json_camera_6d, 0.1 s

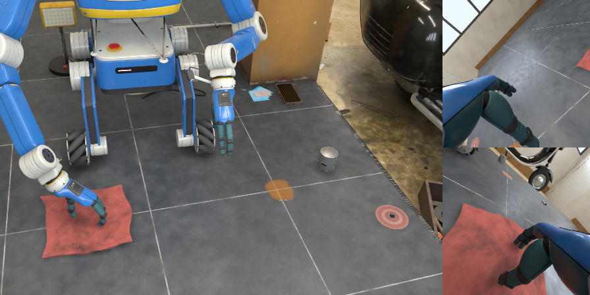R -382 198 1372, -5 77 64, 97 19 -15, 70, tips 15 4 125, 21 89 126, 4 89 125. L -3 -26 1337, -6 77 64, -22 -63 74, 96, tips 15 12 123, 21 -106 124, 4 -106 125. Base. Camera 1070, 5 -77 -64
{"right": {"position": [-0.382, 0.198, 1.372], "rotation": [0.242, -0.612, 0.753, 0.969, 0.194, -0.154], "gripper": 0.070, "thumb": [0.015, 0.004, 0.125], "index": [0.021, 0.089, 0.126], "middle": [0.004, 0.089, 0.125]}, "left": {"position": [-0.003, -0.026, 1.337], "rotation": [-0.974, 0.100, -0.205, -0.221, -0.633, 0.742], "gripper": 0.096, "thumb": [0.015, 0.012, 0.123], "index": [0.021, -0.106, 0.124], "middle": [0.004, -0.106, 0.125]}, "base": [0.000, 0.000, 0.000]}

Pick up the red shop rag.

{"right": {"position": [-0.383, 0.199, 1.373], "rotation": [0.243, -0.611, 0.753, 0.969, 0.195, -0.154], "gripper": 0.070, "thumb": [0.015, 0.003, 0.124], "index": [0.021, 0.089, 0.126], "middle": [0.004, 0.090, 0.125]}, "left": {"position": [-0.003, -0.026, 1.337], "rotation": [-0.974, 0.100, -0.205, -0.221, -0.633, 0.742], "gripper": 0.096, "thumb": [0.015, 0.012, 0.123], "index": [0.021, -0.106, 0.124], "middle": [0.004, -0.106, 0.125]}, "base": [0.000, 0.000, 0.000]}
